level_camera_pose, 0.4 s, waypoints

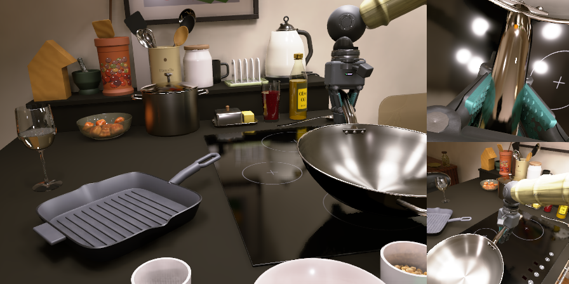R 297 252 914, -5 99 -15, -100 -5 -4, 0. Camera 372, -2 29 96, 100 6 0
R574563478495599485400495496000

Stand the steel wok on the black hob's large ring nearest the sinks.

R575571478495597477400494497000
